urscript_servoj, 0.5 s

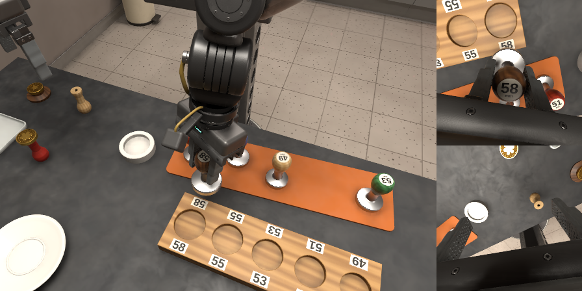R joints 141 14 -139 101 -49 42 -167, 526 -189 241, 0 0 -100, -38 -93 0, 110. L joints 119 20 -124 99 -56 16 139, 578 161 127, 15 -9 -98, -50 -87 0, 37. Torso joints 692. Camera 845 276 576, -57 -19 -80, -31 95 0
servoj([2.4560, 0.2496, -2.4196, 1.7673, -0.8560, 0.7283, -2.9143]) # right
rq_move(0) # right
servoj([2.0738, 0.3523, -2.1582, 1.7279, -0.9770, 0.2727, 2.4193]) # left
rq_move(169) # left
set_torso([0.692])

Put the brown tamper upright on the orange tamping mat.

servoj([2.4580, 0.2495, -2.4191, 1.7683, -0.8568, 0.7295, -2.9139]) # right
servoj([2.0902, 0.6381, -2.1780, 1.7739, -1.0607, 0.2490, 2.1640]) # left
rq_move(252) # left
